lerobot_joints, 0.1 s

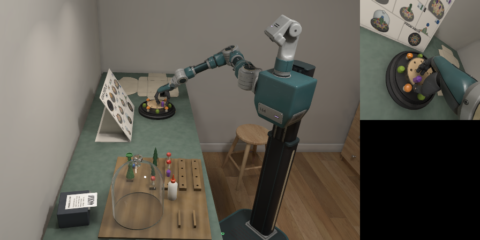R joints 86 127 -114 92 61 -30 43, 161 -719 79, -1 -3 -100, 55 -83 2, 36, tips 15 21 125, 24 72 126, 7 72 125, -9 39 64, -21 39 58. Torso joints 715. Base. Camera 1236 729 965, -57 -67 -49, -78 62 6
{"j1.pos": 86.2, "j2.pos": 126.6, "j3.pos": -114.0, "j4.pos": 92.4, "j5.pos": 61.5, "j6.pos": -30.2, "j7.pos": 42.5, "grip.pos": 37, "thumb_x.pos": 14.8, "thumb_y.pos": 21.3, "thumb_z.pos": 124.8, "index_x.pos": 23.9, "index_y.pos": 72.4, "index_z.pos": 125.8, "middle_x.pos": 6.7, "middle_y.pos": 71.8, "middle_z.pos": 125.4, "ring_x.pos": -9.3, "ring_y.pos": 39.0, "ring_z.pos": 64.1, "little_x.pos": -21.2, "little_y.pos": 38.9, "little_z.pos": 57.9, "t1.pos": 715.3, "forward.pos": 0.0, "left.pos": 0.0, "turn_left.pos": 0.0}

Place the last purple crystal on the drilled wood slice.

{"j1.pos": 85.4, "j2.pos": 127.1, "j3.pos": -112.7, "j4.pos": 93.3, "j5.pos": 62.1, "j6.pos": -30.8, "j7.pos": 42.0, "grip.pos": 37, "thumb_x.pos": 14.9, "thumb_y.pos": 21.2, "thumb_z.pos": 124.9, "index_x.pos": 23.9, "index_y.pos": 72.4, "index_z.pos": 125.8, "middle_x.pos": 6.6, "middle_y.pos": 71.8, "middle_z.pos": 125.4, "ring_x.pos": -10.3, "ring_y.pos": 40.0, "ring_z.pos": 64.9, "little_x.pos": -21.1, "little_y.pos": 39.0, "little_z.pos": 58.6, "t1.pos": 715.4, "forward.pos": 0.0, "left.pos": 0.0, "turn_left.pos": 0.0}
